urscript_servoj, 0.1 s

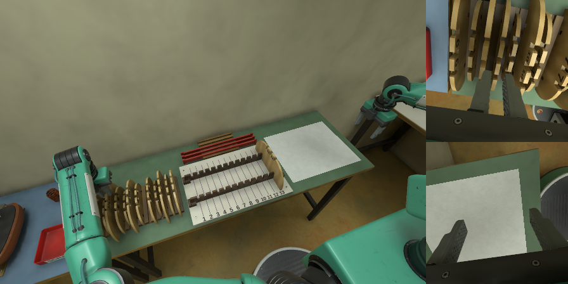R joints 132 71 -124 113 -76 91 -52, 493 -410 981, 0 0 -100, -100 1 0, 82. L joints 110 72 -103 63 93 -99 -10, 567 702 980, -1 0 -100, -1 -100 0, 16. Torso joints 528. Base. Camera 106 392 1646, 63 -17 -76, -31 -95 -5
servoj([2.3074, 1.2370, -2.1628, 1.9648, -1.3212, 1.5913, -0.8999]) # right
rq_move(65) # right
servoj([1.9218, 1.2514, -1.7894, 1.0994, 1.6184, -1.7266, -0.1711]) # left
rq_move(218) # left
set_torso([0.528])
set_base([0.000, 0.000, 0.0000])

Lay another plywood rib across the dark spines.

servoj([1.8920, 1.2385, -1.7858, 1.0279, 1.6091, -1.7001, -0.2311]) # left
rq_move(220) # left
set_base([0.000, 0.000, -0.0001])
